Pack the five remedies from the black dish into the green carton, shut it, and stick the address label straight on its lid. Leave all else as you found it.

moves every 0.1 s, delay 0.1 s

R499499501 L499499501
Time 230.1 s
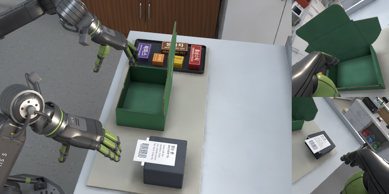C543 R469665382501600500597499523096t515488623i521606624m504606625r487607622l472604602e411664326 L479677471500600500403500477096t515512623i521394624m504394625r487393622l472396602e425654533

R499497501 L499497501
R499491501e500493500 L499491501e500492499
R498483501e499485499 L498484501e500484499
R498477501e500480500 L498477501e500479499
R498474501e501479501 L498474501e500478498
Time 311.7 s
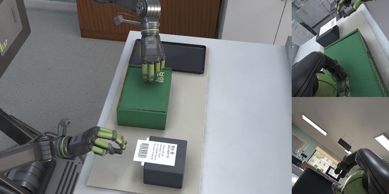C543 R484704417593534484534406495018t515530624i524563625m506563625r490540566l479539560e386675375 L503704493500600496490504599014t516468625i523439625m506439625r490460566l478461559e461672580

hold
R500500502 Lt498501500
hold
Lt497500500
R500499501
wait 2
R506499501 L501499501
R512500501 L504491500
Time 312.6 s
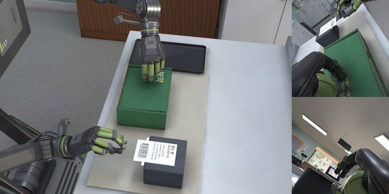C543 R484704417593534484534406495018t515530624i524563625m506563625r490540566l479539560e386676376 L503704493500600496490504599014t515468625i523439625m506439625r490460566l478461559e461672580

R517500501 L513483497501501500500
R517500501e514503505 L521479496503502501500t501499500
R516500499 L527482494504502501500t502499500
R514499499 L528486494505502501500
R511498499 L523490495504501501500
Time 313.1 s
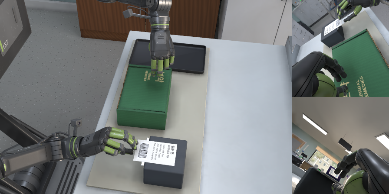C543 R493705417593534484534406495018t515530624i524563625m506563625r490540566l479539560e391677378 L512697492499600500492500600013t514467625i523439625m506439625r490460566l478461559e465665571

R508499499 L516493497503501501500
R504499500 L508496500
hold
hold
L499499501
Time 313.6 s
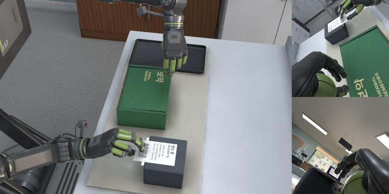C543 R497705416593534484534406495018t515530624i524563625m506563625r490540566l479539560e393678378 L519694490497600505495495600013t515467625i523439625m506439625r490460566l478461559e467660560

hold
hold
L500499501
L500499502
hold
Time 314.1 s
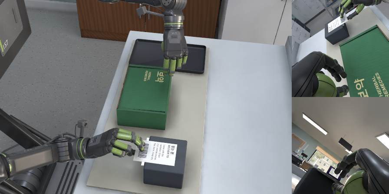C543 R497705416593534484534406495018t515530624i524563625m506563625r490540566l479539560e393678378 L520694490497600505494495600013t515467625i523439625m506439625r490460566l478461559e467660560

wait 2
Rt500504500i500496500m500496500
hold
Ri500496500m500495500
Rt500503500i500496500m500495500
Rt500503500i500496500m500495500
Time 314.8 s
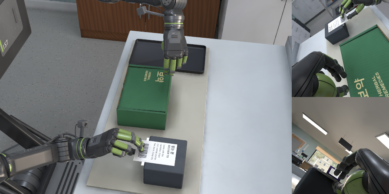C543 R497705416593534484534406495010t515534624i524559625m506559625r490540566l479539560e393678378 L520694490497600505494495600013t515467625i523439625m506439625r490460566l478461559e467660560

Rt500503500i500495500m500495500
Rt500503500i500495500m500495500
Rt500503500i500495500m500496500
Rt499504500m500499500
Rt500503499i499499499m500498499
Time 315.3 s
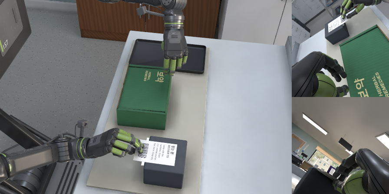C543 R497705416593534484534406495000t515537624i524553626m506552626r490540566l479539560e393678378 L520694490497600505494495600013t515467625i523439625m506439625r490460566l478461559e467660560

Rt501508497i499497498m500496497r500500497l500500498
R499499501t501513495i498494497m499493496
R498495501r500500497l500500497
R497488501m499493497r500500497
R496480501i499494498r500500497l501501498 L499498501
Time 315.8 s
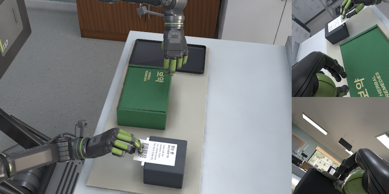C543 R497705416593534484534406495000t515540624i523552625m506552625r490540563l479540557e393678378 L520694490497600505494495600013t515467625i523439625m506439625r490460566l478461559e467660560

R495474502r500500497l501501498
R496467503r500500497l500501498
R498460506e499484495
R499462518r500501497l500500498
R499473535
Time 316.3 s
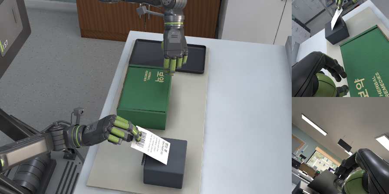C543 R495690417593534484534406495000t515540623i524551625m506551625r490540559l478541554e390671375 L520694490497600505494495600013t515467625i523439625m506439625r490460566l478461559e468659560

R500486547l500501498
R501494552500500500500e535517519
R501498553500499501500r500501499l500501499
R500499553
R500499553e535521531
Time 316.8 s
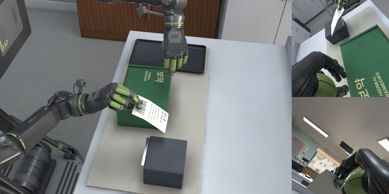C543 R496683440592535485535406495000t515540623i524551625m506551625r490541557l478542552e404677383 L520694490497600505494495600013t515467625i523439625m506439625r490460566l478461559e468659560

R500499553500499501500r499502499e535518534
R500499553e533517538
R500499552e530516541
R500505546e523516538
R499517533500499501500e512516529
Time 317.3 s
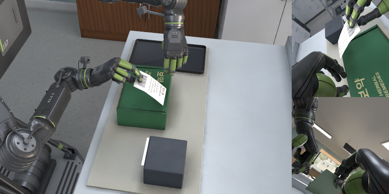C543 R496683469592537486536407495000t515540623i524551625m506551625r490543556l478542551e422688402 L520694490497600505494495600013t515467625i523439625m506439625r490460566l478461559e468659560

R496524519e502514517
R492522508e496511508
R490520502e494510503
R490517501e494508501
R492512501
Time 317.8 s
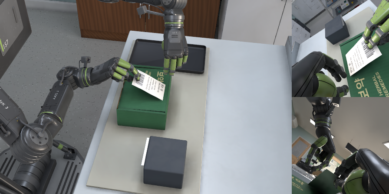C543 R494694479592537486537407495000t515540623i524551625m506551625r489543556l478542551e424695411 L520694490497600505494495600013t515467625i523439625m506439625r490460566l478461559e468659560

R496504500
R498501500
hold
hold
L495501497t500510500i500491500m500490500
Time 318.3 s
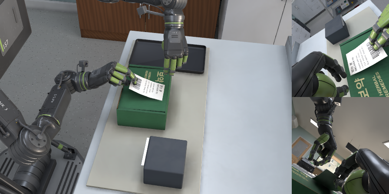C543 R492697479592537486537407495000t515540623i524551625m506551625r489543556l478542551e423696411 L520694490497600505494495600013t515467625i523439625m506439625r490460566l478461559e468659560

R499499500500499500500 L491503492
R499499499 L488505489
R499499499500499500500 L486506487m500498500
L485507486500499500500
L486508485
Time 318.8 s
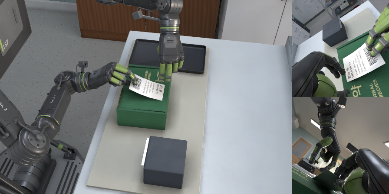C543 R492697479592537487537407495000t515540623i524551625m506551625r489543556l478542551e422696411 L515696486497600505494495600032t515477625i523430625m506430625r490460566l478461559e467662560

L489510487e499505496
L492513489e499504496
L495512494
L498510498
L499508500
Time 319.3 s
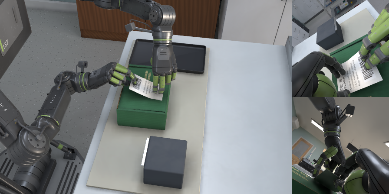C543 R492697479592538488537407496000t515540623i524551625m506551625r489543556l478542551e422696411 L511703479497600505493495600032t515477625i523430625m506430625r490460566l478461559e467665559

L499507501i500499500
L499507502m500498501
Li501497501m500497502
Lm500496502
Li501496501
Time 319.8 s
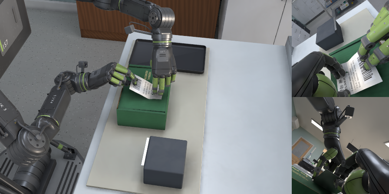C543 R492697479592538488537407496000t515540624i524551625m506551625r489543556l478542551e422696411 L511704479497600503493497600030t515477625i523432625m506432624r490460566l478461559e466666559

Rt501508497i499495498m500495497 Lm500495502
Rt500503499i500498499m500498499 Li501495501
Rt500499500i500501500m500501500 L499508502m500494503
Rt500497500i500504500m500504500
R498499500t500495500i500506500m500506500 Li501494502
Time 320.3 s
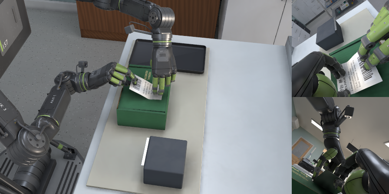C543 R492697479592537488537407496000t515539624i524551625m506551625r489543556l478542551e422696411 L511704479498600503493497600031t515477625i523432625m506432624r490460566l478461559e466666559

Rt500493500i500508500m500509500r500498504l501498503 Lm500493503
Rt501493500r500499504l500499503
R498499500t501495500r500498507l501498505 Li501494501
R497499500t501497500i500502500r500500504l500500503 Li501493501m500493503
R497499500r500500503l500500503
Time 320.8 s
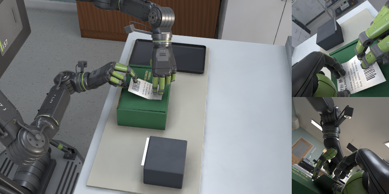C543 R492697479592537488537407496017t515528624i524560625m506561625r490541560l478540555e422696410 L511703479498600503493497600031t515477625i523431626m506431625r490460566l478461559e466666559

R496499500t500501500i500501501r500500502l500500502 Lm500492503
R496499501t500502500r500500502
R496499501t500503499r500500502 Li501492501
R495498501t500504499l501500501 Lm500491504
R495498500t500504499r500499501
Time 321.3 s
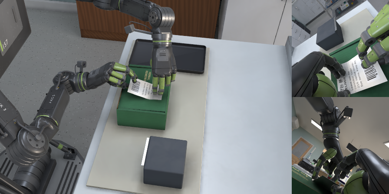C543 R491697479592537487537407496020t515527625i524562626m506561625r490541565l478540558e422696411 L511703479498600503494497600031t515477625i524431626m506431625r490460566l478461559e466666559

R495498501t500505499l501499501
R494498501 Li501494500m500490503
Rt500505499
R494497501 Lm500489503
R494497501 Li501496501
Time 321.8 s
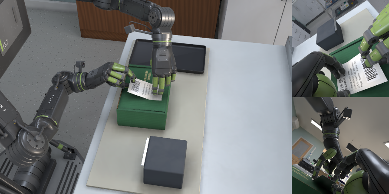C543 R490698479592537487537407496018t515529625i524562626m506561625r490540566l479539559e421697410 L511703479498600503494497600033t515477625i524427625m506431625r490460566l478461559e466666559

R494498501 Li501497501
Lm500488504
R499499499t500501500 L500509501i500498501
Li500499501
Rt500500501
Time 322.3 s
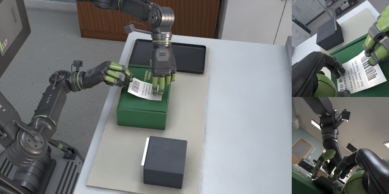C543 R488697480592537488537407496014t515533624i524562626m506561625r490540566l479539559e421697410 L511703479498600503493497600034t515477625i524427626m506430625r490460566l478461559e466666559

Li500500501
Li500501500
R501500499
Lm501489503
Li499501499
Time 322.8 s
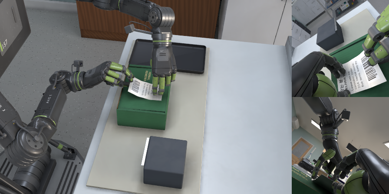C543 R488697480592537488537407496014t515533625i524562626m506561625r490540566l479539559e421697410 L511703479498600502493497600034t515477625i524428626m506430625r490460566l478461559e466666559

R500499499 Li499502499
hold
hold
R490500501 L499508502i500501500
R480500502e496503499 Lm500488504
